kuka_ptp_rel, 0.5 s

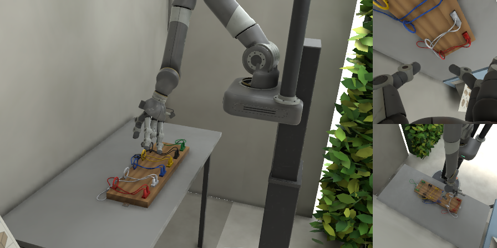R joints 9 40 23 137 -1 -16 -120, 483 159 210, 30 30 -91, -71 71 0, 63, tips 0 -44 170, 30 123 158, 0 42 172, -30 125 157. Torso joints 976. Base. Camera -93 1482 851, 26 -89 -37, -95 -30 6

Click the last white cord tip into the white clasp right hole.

END
